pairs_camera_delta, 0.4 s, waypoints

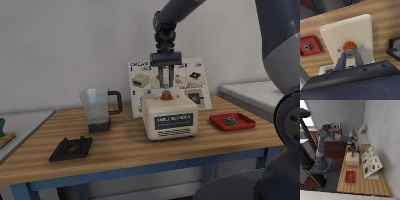R 64 -61 666, 5 96 29, -98 11 -19, 26. Camera 335, -5 -95 -29

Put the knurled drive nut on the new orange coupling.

position x=+1 y=+5 z=+2 rotation rx=+0.1 ry=+0.0 rz=+0.0 grip=-26
